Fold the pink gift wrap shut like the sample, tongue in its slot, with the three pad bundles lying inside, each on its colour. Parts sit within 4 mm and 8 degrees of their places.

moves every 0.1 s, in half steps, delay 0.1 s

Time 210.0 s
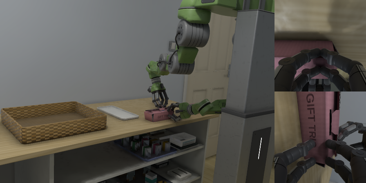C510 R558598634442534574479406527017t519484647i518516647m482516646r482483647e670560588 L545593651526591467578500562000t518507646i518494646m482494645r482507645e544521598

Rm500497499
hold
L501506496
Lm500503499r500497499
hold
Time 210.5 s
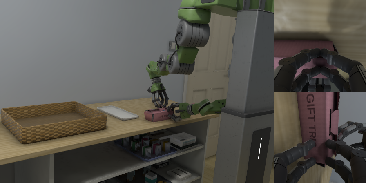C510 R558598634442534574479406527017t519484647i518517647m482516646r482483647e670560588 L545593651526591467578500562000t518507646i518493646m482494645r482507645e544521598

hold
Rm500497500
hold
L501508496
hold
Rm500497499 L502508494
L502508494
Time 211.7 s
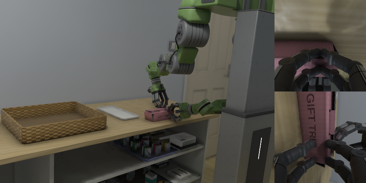C510 R558598634442534574479406527017t519484647i518516646m482516647r482483647e670560588 L545594651526591467578500562000t518507646i518493646m482494645r482507645e544521598

Ri500495499
R500504500
hold
R500504500500500500500m500498500 L502506494
L505508493
R498504499
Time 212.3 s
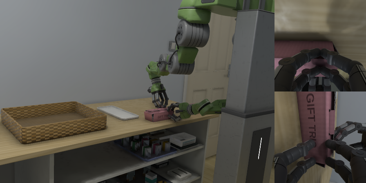C510 R558598635442534574479406527017t519484647i518516647m482517646r482483647e670560588 L545594651526591467578500562000t518507646i518493646m482494645r482507645e544522597

hold
Ri500495499 L502508494
R500504500
Lt500497499i500504499
L502510494
hold
Li500504498
L502512494
hold
Lm500503500
hold
L502510494t500498499
R499496496 L502500494t500501499i500500499m500500501r500500501
R501486492i500496499 L502486494t500507500i500493500m500493501r500506501
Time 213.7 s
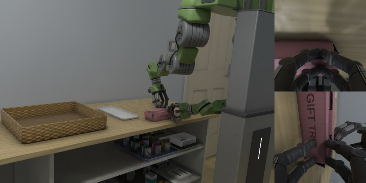C510 R558598635442534574479406527017t519484647i518516647m482517647r482483647e670560588 L545594651526591467578500562000t518507646i518494646m482494645r482507645e544522597

R505486493499500497500 L503470497t500512501i500488501m500487502r500511502
R510490497495500496500i500501500m500501500 L501458496502502501500t500510501i500489501r500510501
R520492503492500493500i500503500 L489466483507510505500
R530492506487498489500i500503501 L475478470516520508500t500501500i500498500m500498500r500502500
R535496510485498488500 L459484454527530514500
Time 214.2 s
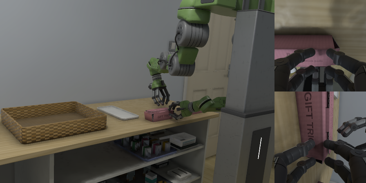C510 R561596635443540572475409531015t519484647i518515646m482516646r482483647e674557586 L544587649522593470581499558020t518518647i518482647m482482647r482518647e545520590

R535496515485496488500e511488481 L449480441534538518500t500499500e516544391
R536500517486494486500i500501500e513482447 L445478435537544522500i500501500r500499500
R538502520486494486500 L441480432539550522500
R536502524485494488500 L442484430535558527500t500499500m500501500
R534506529486492486500 L452496434528566534500i500501500r500499500
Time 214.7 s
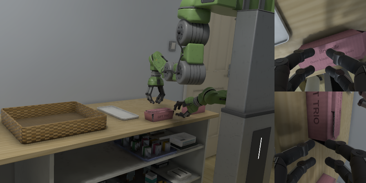C510 R571597640446557562462418543017t519484647i518516647m482516646r482483647e676552572 L529582634498600499598502522019t518517647i518483647m482482647r482517647e550535558

R526506533488492487500 L460506439524572540500
R511508534489494490500 L467514444519576543500
R497508533490496492500e469506493 L473518446514576543500e531562390
R486508527494496494500 L474522448514576545500
R483508524496498494500 L475526451514574545500
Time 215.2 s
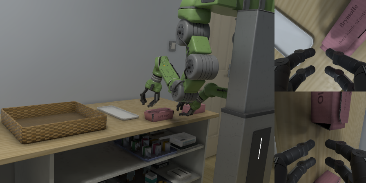C510 R575599648449568553453426549017t519484647i518517647m482516646r482483647e664553565 L519584619472591530583538461017t518517647i518483647m482483647r482517647e559552527

R480506520497500497500 L478538454515570546500
R481506517497500497500 L485550465517556540500
R482504515 L496556482517532529500
R486504514498500499500 L503556497514512515500
R490504509 L505544504510504508500
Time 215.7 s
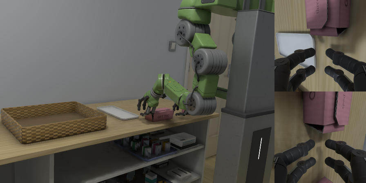C510 R570600653450570551450429550017t519484647i518517647m482516646r482483647e658556570 L515596611464574557540567438017t518517647i518483647m482483647r482517646e569555505

R494502504 L502528505507500505500
Re497516503 L501514503e499500496
hold
L503500499
hold
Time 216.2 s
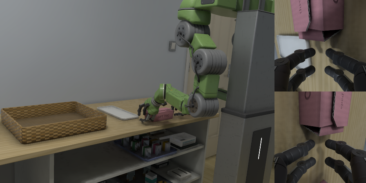C510 R569601654450571550450429550017t519484647i518517647m482516646r482483647e657558571 L515601612462571560538571440017t518517647i518483647m482483647r482517646e569555503

hold
hold
R501500503 L499500502
L499502504
hold
hold
